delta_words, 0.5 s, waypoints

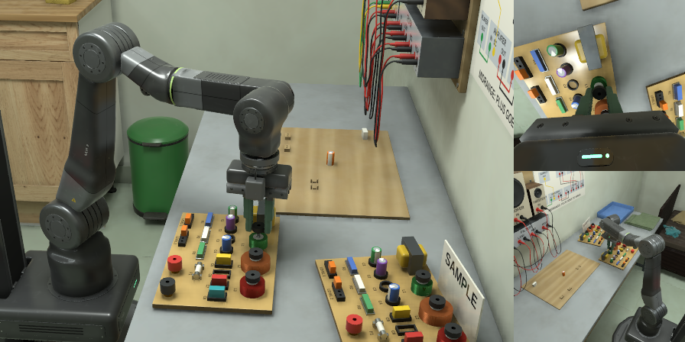R 10 675 1093, 0 100 0, 98 0 -21, 24. Base. Camera 735, 0 46 89, 100 -1 0

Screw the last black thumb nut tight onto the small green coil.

R down 1 away 1 tipaway 0 close 6 B500500500
